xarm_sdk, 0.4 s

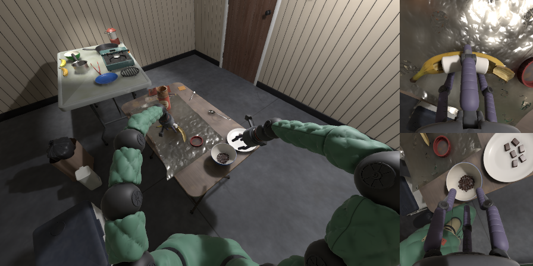R 566 -143 205, 36 36 -86, 75 -66 4, 45. L 781 263 47, 35 -11 -93, 21 -96 19, 56. Camera 54 7 844, 66 6 -75, 9 -100 0
right.set_servo_cartesian([566.2, -143.3, 205.2, 177.6, -30.8, 49.8])
right.set_gripper_position(371)
left.set_servo_cartesian([780.8, 262.6, 47.0, 168.3, -18.3, 15.8])
left.set_gripper_position(468)

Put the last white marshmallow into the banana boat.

right.set_servo_cartesian([566.1, -143.4, 205.2, 177.7, -30.8, 49.8])
left.set_servo_cartesian([824.6, 290.5, 24.9, 167.3, -20.6, 9.7])
left.set_gripper_position(435)
